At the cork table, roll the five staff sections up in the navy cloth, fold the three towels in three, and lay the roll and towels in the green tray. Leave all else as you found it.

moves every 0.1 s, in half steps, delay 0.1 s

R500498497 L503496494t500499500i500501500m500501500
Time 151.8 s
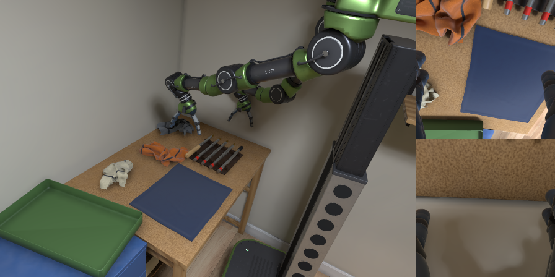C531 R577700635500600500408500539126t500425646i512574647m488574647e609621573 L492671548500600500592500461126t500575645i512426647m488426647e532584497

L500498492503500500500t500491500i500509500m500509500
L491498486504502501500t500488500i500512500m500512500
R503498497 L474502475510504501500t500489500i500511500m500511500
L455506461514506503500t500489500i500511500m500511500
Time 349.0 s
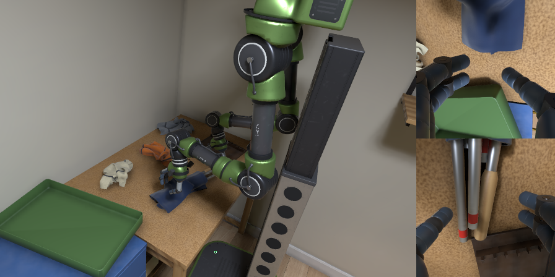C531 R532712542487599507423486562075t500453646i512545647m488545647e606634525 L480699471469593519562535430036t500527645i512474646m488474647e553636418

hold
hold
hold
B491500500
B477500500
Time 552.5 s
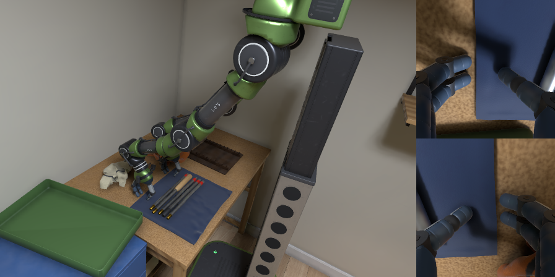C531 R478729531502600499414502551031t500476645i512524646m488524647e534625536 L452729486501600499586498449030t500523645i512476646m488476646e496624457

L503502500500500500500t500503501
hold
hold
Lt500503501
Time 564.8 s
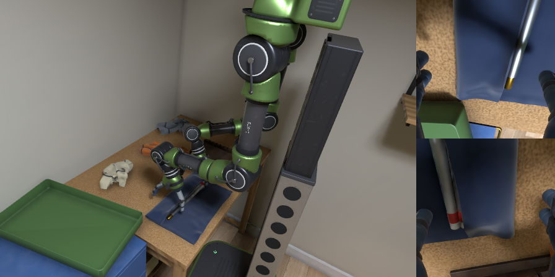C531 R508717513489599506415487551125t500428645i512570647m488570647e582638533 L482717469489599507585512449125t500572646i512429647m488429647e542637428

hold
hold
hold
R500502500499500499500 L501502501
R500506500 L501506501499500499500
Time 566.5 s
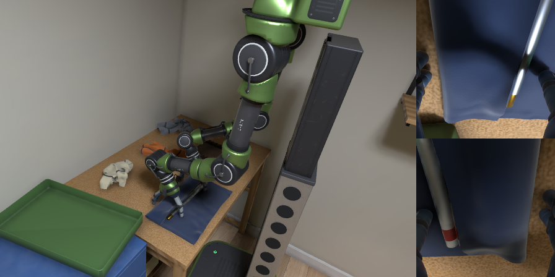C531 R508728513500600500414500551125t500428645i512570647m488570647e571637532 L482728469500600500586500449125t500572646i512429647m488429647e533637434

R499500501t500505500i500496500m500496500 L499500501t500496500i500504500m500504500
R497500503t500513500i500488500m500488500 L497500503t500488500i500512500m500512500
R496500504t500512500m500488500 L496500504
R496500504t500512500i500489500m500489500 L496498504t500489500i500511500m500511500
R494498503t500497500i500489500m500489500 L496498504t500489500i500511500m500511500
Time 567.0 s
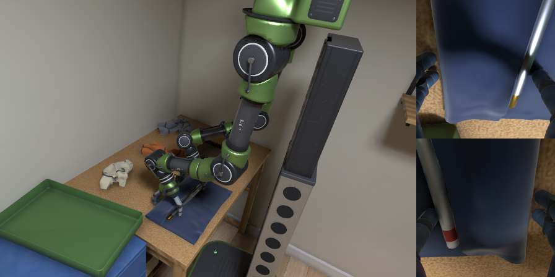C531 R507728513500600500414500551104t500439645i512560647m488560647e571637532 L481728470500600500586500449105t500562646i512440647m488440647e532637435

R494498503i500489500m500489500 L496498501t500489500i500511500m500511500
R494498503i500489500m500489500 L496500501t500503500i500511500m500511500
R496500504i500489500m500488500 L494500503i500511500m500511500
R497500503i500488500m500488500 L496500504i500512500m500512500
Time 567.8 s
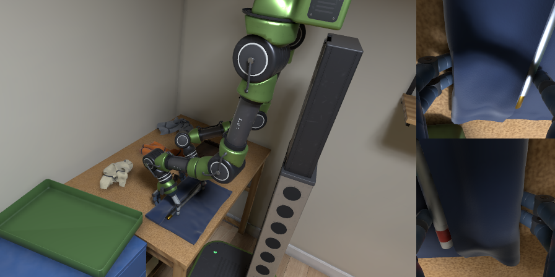C531 R505728515500600500414500551096t500431644i512543647m488543647e569637531 L479728471500600500586500449088t500563645i512458647m488458647e530637436

R494500503t500522503i500487499m500487499 L494500503t500480501i500512499m500512499
R494500503 L494498503t500481501i500513499m500513499
R496500504 L494498503
R496498504 L496498504
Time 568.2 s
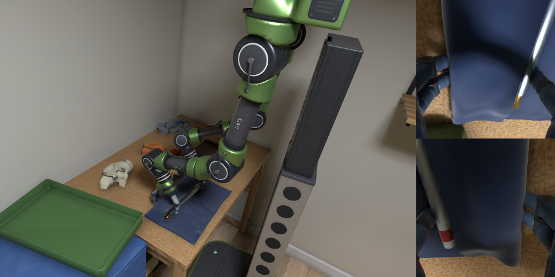C531 R504728515500600500414500551094t500435645i512546647m488546647e567637531 L478728471500600500586500449085t500558645i512456647m488456647e529637437

R496498504 L496500504t500481501
hold
L499498501
hold
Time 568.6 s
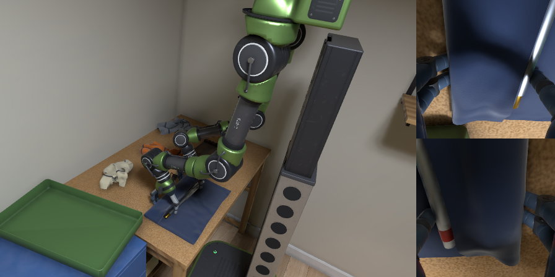C531 R503728516500600500414500551093t500435645i512545647m488545647e566637531 L477728472500600500586500449085t500558645i512456647m488456647e528637437

Rt500514499i500489499m500489499 Lt500485497i500513498m500513498
Rt500513498i500489499m500489499 Lt500485497i500514498m500514498
Rt500513497i500489498m500489498 Lt500486497i500513498m500514498
Rt500514497i500487498m500486498 Lt500490499i500510499m500511499
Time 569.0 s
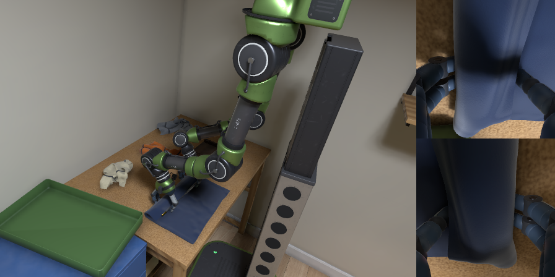C531 R503728516500600500414500551053t500458647i512528646m488528646e566637531 L477728472500600500586500449052t500539645i512470646m488469646e528637437

Rt500510498i500489499m500490499 Lt500493499i500508499m500509499
Rt500506499i500492500m500492500 Lt500496500i500506500m500507500
Rt500505500i500494500m500494500 Lt500497500i500505500m500506500
Rt500504500i500495500m500495500 L504500499t500498500m500505499
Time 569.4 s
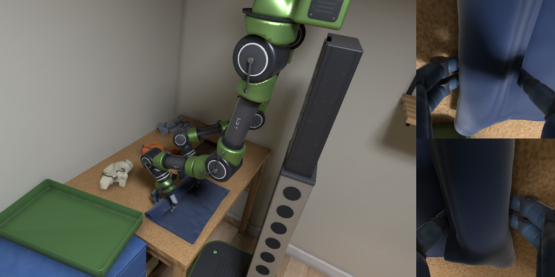C531 R503728516500600500414500551049t500459645i512526646m488525646e567637531 L477728472500600500586500449053t500540645i512470647m488470647e528637437

Rt500503500i500496500m500496500 Li500504499m500504499
Rt500502500m500497500 Lt500498500i500503499
Ri500497500 Lt500498500m500503499
Rt500502500 Li500502500m500503500
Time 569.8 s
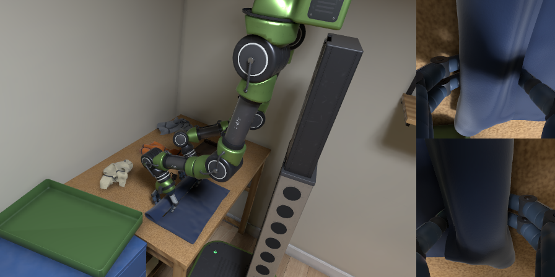C531 R503728516500600500414499551050t500458646i512526647m488525647e567637532 L477728472500600500586500449054t500541645i512471647m488470647e528637437

Rt500502500m500498500 Lt500499500
Rt500501500i500498500 Lm500502500
hold
R506500497t500499500i500503500m500503500 L506498497t500501500i500498500m500498500
R510498496t500496500i500514500m500514500 L510496496t500505500i500489500m500489500
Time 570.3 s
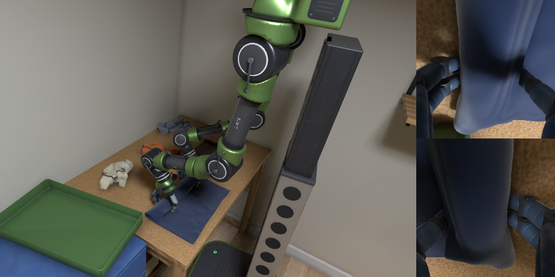C531 R503728516500600500414499551051t500457646i512526647m488525647e567637531 L477728472500600500586500449055t500542645i512470647m488470647e528637437

R513498493t500493500i500521500m500522500 L511494494t500508500i500482500m500483500
R513496493i500519499m500520499 L511494494i500484499m500484499
R511494494501500501500m500512499 L511494494501500501500i500490499m500490499
R510494496 L511496494
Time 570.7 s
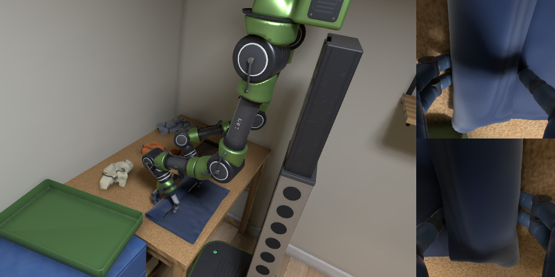C531 R505727515500600500414500551078t500451646i512546647m488546647e569637531 L479727471500600500586500449078t500549645i512454647m488454647e530637436

R507496496500500503500i500502500 L507496496501500501500
hold
hold
hold
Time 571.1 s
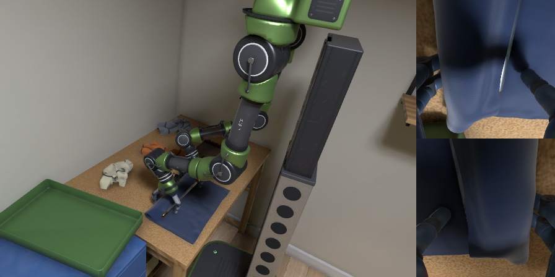C531 R505727515499600501414499551082t500450646i512549646m488549647e570637532 L480727471499600501586501449081t500550645i512451646m488451646e531637435

hold
hold
R503490500501500501500 L503490500501500501500
R504480499503500503500 L504480499501500504500
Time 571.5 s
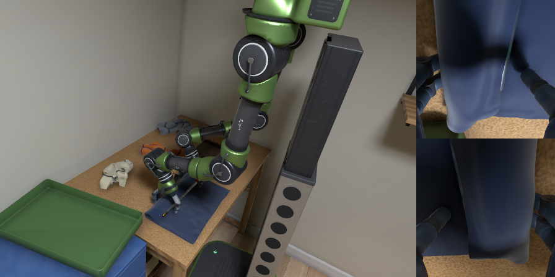C531 R505727514499600501414499551082t500450646i512549647m488549647e570637532 L480727471499600501586501449081t500550645i512451646m488451646e531637435

R504462499506500508500 L504462499504500510500
R507448499509500514500 L506448497509500514500
R508440497510500518500 L507440496511500517500
R510444496511500520500 L510442496511500520500
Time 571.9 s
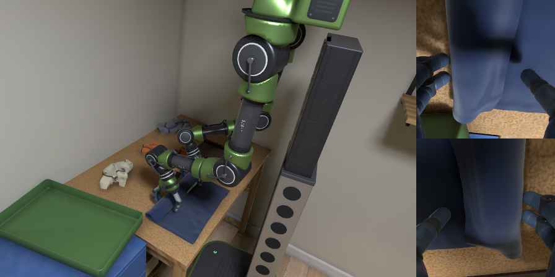C531 R505721514495600503414494551082t500450646i512549647m488549647e575637532 L480722470495600503586506449081t500550645i512451646m488451646e536638432

R507456496510500516500 L508456497509500517500
R503472497506500511500 L504472499507500513500
R500486500504500507500
hold
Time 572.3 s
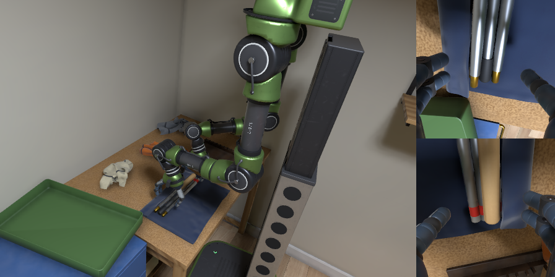C531 R507713514485598509415482550082t500450646i512549647m488549647e583638533 L481713470485598509585518450081t500550645i512451646m488451646e544637427

L500498500
R501500499500500500500
hold
hold
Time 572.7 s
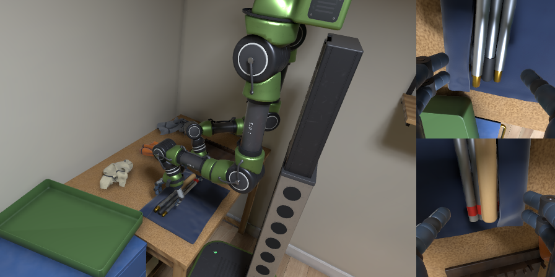C531 R506713514483598510416481550082t500450646i512549647m488549647e584638533 L480713470484598510584519450081t500550645i512451646m488451646e545637426

R503498500
R503498500t500504500i500496500m500496500 L504500499t500496500i500505500m500505500
R508496497t500511500i500488500m500488500 L510498496t500488500i500513500m500513500
R517494491t500511500i500488500m500488500 L520494489t500488500
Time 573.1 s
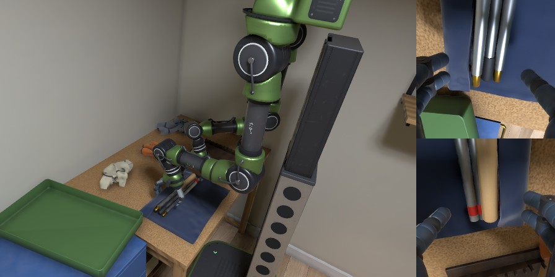C531 R506713514484598510416481550080t500451646i512549647m488548647e584638533 L481713470484598510584519450080t500549645i512452646m488452646e545637426

R535492481t500511500i500488500m500488500 L537490477501500501500t500488500i500512500m500512500
R552490473501500501500t500512500i500488500m500488500 L555490464t500488500i500512500m500512500
R569492464t500512500i500488500m500488500 L572492453t500488500i500512500m500512500
R579496457t500502500i500499500m500499500 L583496447t500497500i500502500m500502500
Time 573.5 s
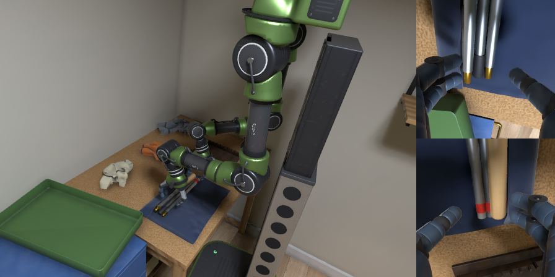C531 R511712512484598510416481550052t500465646i512534647m488534647e588637534 L485712467483598510584519450050t500534646i512467646m488467646e550636422

R586506453497500497500t500507498i500495499m500495499 L587506446497500497500t500493498i500506499m500506499
R589518450494500492500t500502500i500498500m500499500 L590516446496500493500t500499500i500501500m500501500
R587530449491500489500t500507498i500494499m500494499 L587528449493500490500t500493498i500505499m500505499
R583538450491500489500t500502500i500498500m500498500 L582538452493500487500t500499501i500502501m500502501
